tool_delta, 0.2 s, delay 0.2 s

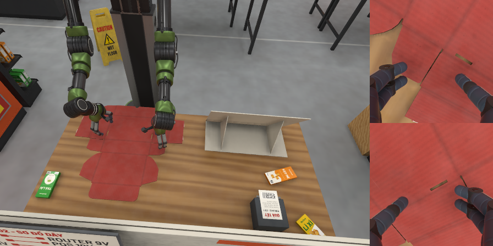R -398 919 667, 7 100 0, -49 4 -87, 69, tips 0 -44 145, 12 43 147, -12 43 147. L -110 922 594, -6 100 -5, -37 2 93, 72, tips 0 45 146, 12 -44 147, -12 -44 147. Base. Camera 955, 2 80 61, 100 -2 0

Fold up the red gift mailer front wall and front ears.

R463467492508507539477t500514499i500487500m500487500 L478531497501504459474t500486499i500513500m500513500 B500500500
